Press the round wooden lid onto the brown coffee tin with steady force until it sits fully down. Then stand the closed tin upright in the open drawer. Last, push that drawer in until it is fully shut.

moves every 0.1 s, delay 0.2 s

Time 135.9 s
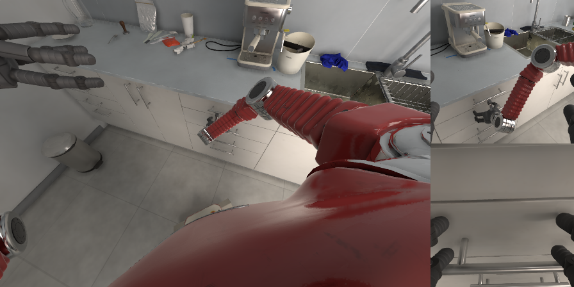C558 R508673395529555579594500466103t518441646i518560646m482559647r482440646e540576337 L439534320578527556559498419126t518574647i518426647m482426647r482574647e383588245

R490494472t500491500i500509500m500508500r500492500
R486489462t500491500i500510500m500510500r500490500
R485484458t500494501i500509500m500510500r500490500
R487480461t500495500r500494500
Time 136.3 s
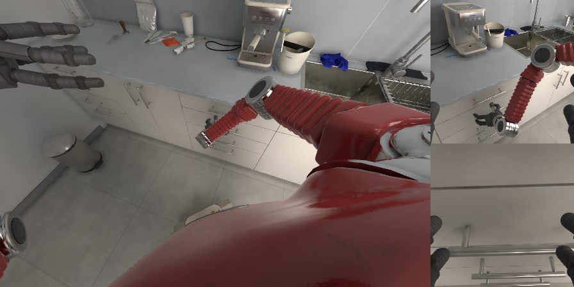C558 R505671388529555579594500466118t519432646i518567646m482566646r482434646e540575337 L439535320578527556559498419126t518574647i518426647m482426647r482574647e383588244

R490481470
R493486481
R497493490
R499497496
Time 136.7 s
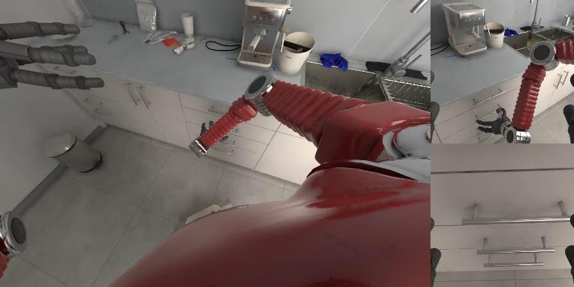C558 R500664374529555579594500466126t519426646i518574646m482574646r482426646e539572338 L439535320578527556559498419126t518574647i518426647m482426647r482574647e383588245

hold
hold
hold
hold
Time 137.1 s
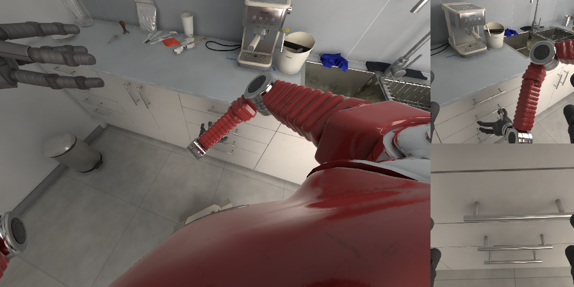C558 R499663373529554579594500466126t519426646i518574646m482574646r482426646e538572338 L439535320578527556559498419126t518574647i518426647m482426647r482574647e383588244

hold
hold
hold
hold
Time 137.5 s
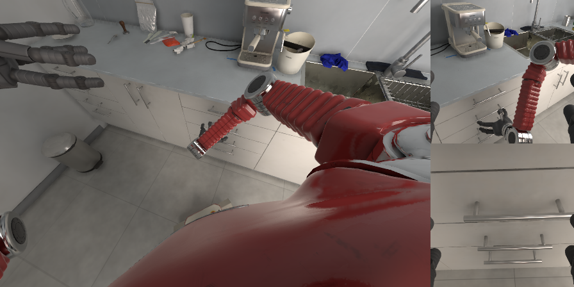C558 R499664373529554579594500466126t519426646i518574646m482574646r482426646e538572338 L439535320578527556559498419126t518574647i518426647m482426647r482574647e383588245

hold
hold
hold
hold
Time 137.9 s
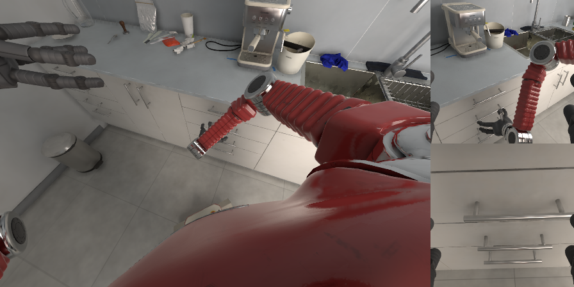C558 R499664373529554579594500466126t519426646i518574646m482574646r482426646e538572338 L439535319578527556559498419126t518574647i518426647m482426647r482574647e383588245

done
